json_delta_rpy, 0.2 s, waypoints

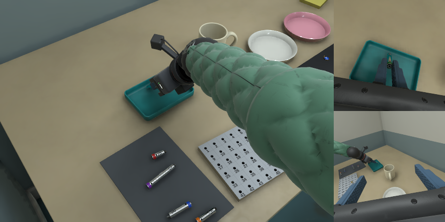R 706 -95 327, 64 71 -29, 76 -64 9, 110. L 888 365 54, 63 -2 -77, -2 -100 0, 12. Camera 497 758 627, 42 -46 -78, -73 -68 1

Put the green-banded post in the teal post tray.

{"right": {"position": {"x": -0.8, "y": -0.1, "z": 0.5}, "rotation": {"roll": 0.0, "pitch": -0.1, "yaw": 0.0}}, "left": {"position": {"x": -10.4, "y": 0.6, "z": -12.5}, "rotation": {"roll": 0.2, "pitch": -0.4, "yaw": 0.0}, "grip": 0.09}}
